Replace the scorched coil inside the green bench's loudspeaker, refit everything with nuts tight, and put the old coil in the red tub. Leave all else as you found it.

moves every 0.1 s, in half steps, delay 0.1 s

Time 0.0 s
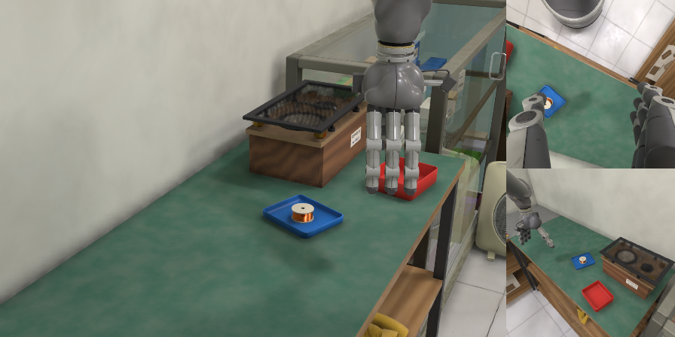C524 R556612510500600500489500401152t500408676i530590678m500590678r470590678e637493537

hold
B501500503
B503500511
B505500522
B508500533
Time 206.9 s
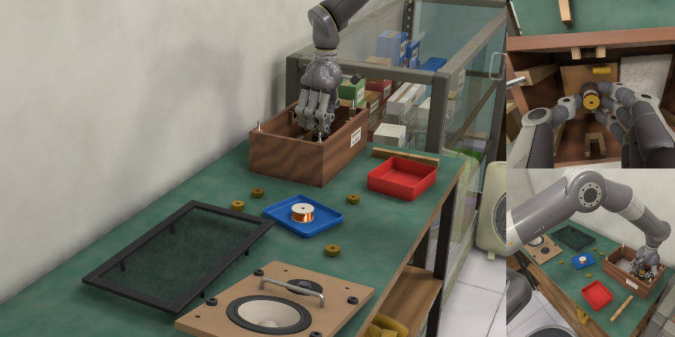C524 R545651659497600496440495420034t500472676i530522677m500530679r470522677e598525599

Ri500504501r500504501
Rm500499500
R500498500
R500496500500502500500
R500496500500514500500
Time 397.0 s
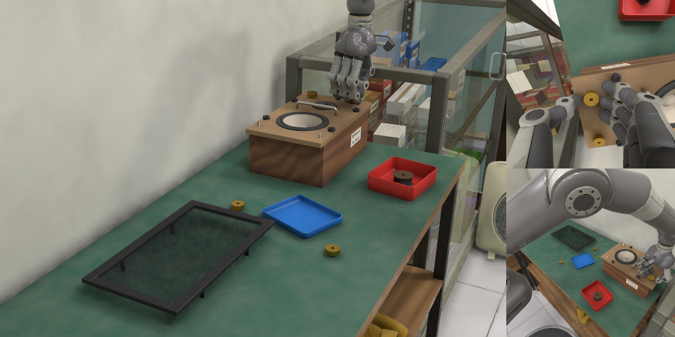C524 R567632667498600497437497423033t500471676i530527678m500527678r470527678e628513607

hold
hold
R499500498t500501500m500498500
Rt500505500i500495500m500494500r500496500
hold
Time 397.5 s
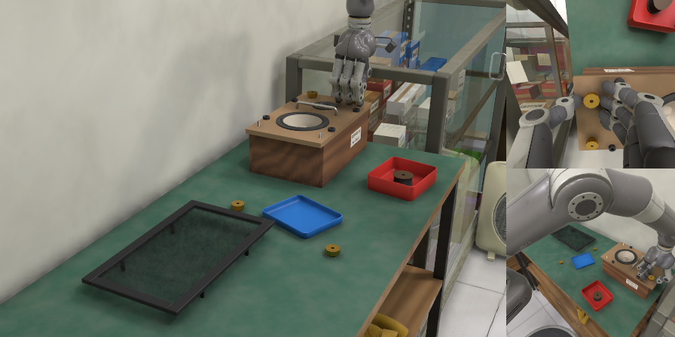C524 R567633667498600497444496417033t500471676i530527678m500527678r470527678e628514608

Rt500505500m500494500r500496500
Rt500505500i500495500m500500499r500496500
Rt500499500i500495500r500496500
Rt500499500r500496500
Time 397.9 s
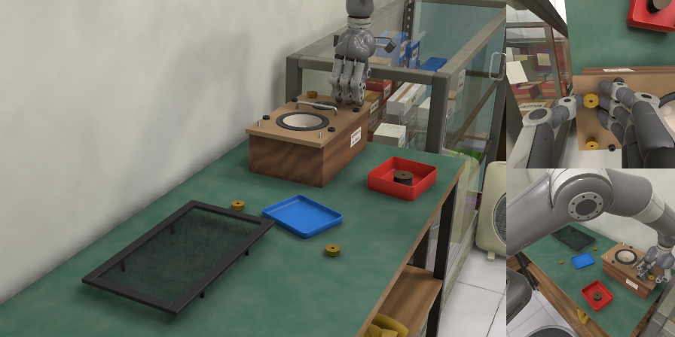C524 R567633667498600497444496417025t500475676i530522678m500524679r470522678e628514608

Rt500503499i500500499m500496499r500501500
Rt500508498i500499499m500494499r500499499
Rt500511497i500498499m500492499r500498499
Rt500511496i500497499m500492498r500496499
R500500500500526500500i500497499
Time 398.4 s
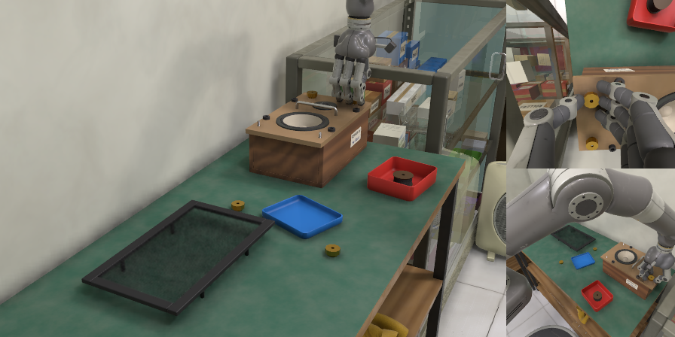C524 R567633667498600497444497417024t500477676i530518677m500524678r470519677e628515608

R501500497500568500500m500490497
R501500497500594500500t500509497
R500498496500600500500
R498498496500602500500
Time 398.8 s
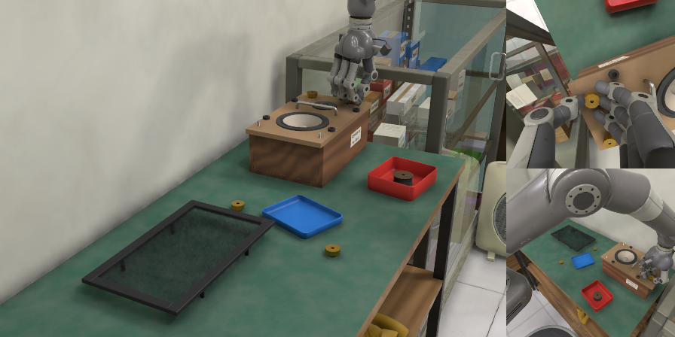C524 R567633667497600498414496448023t500478675i530515676m500525678r470517677e626512606

R498500496500602500500e478488485
R498500496500602500500
R498500496500604500500
R497500499499606498500
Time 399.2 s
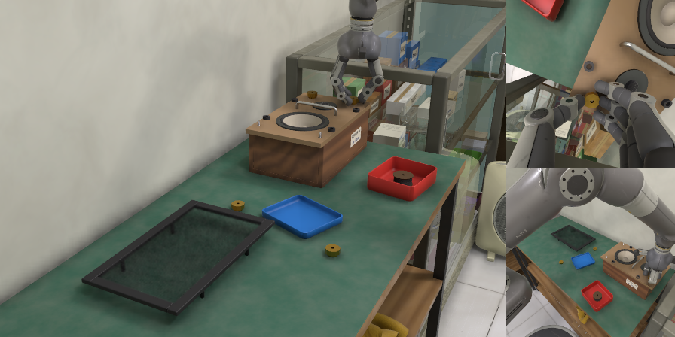C524 R567633666496600501403496523023t500478675i530515676m500524678r470517677e621509602

R497500499499606498500
R497500499500606500500
R497500499502606499500
R496498500502606499500
